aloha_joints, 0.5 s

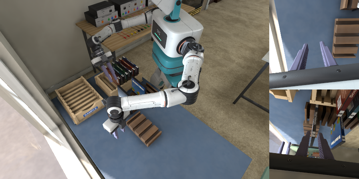R joints 79 13 -73 68 -69 77 119, 484 95 979, -25 63 -73, -93 -37 0, 25. L joints 99 55 -104 69 -83 86 -46, 537 440 928, 0 0 -100, -85 -52 0, 38. Torso joints 354. Base. Camera 565 794 1693, -20 -61 -77, -95 32 -1
[1.728, 0.966, -1.807, 1.198, -1.449, 1.504, -0.806, 0.30, 1.378, 0.223, -1.270, 1.185, -1.199, 1.346, 2.078, 0.19, 0.354, 0.000, 0.000, 0.000]

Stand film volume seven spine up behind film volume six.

[1.728, 0.966, -1.807, 1.198, -1.449, 1.504, -0.806, 0.30, 1.312, 0.142, -1.320, 1.159, -1.248, 1.255, 2.084, 0.19, 0.354, 0.000, 0.000, 0.000]
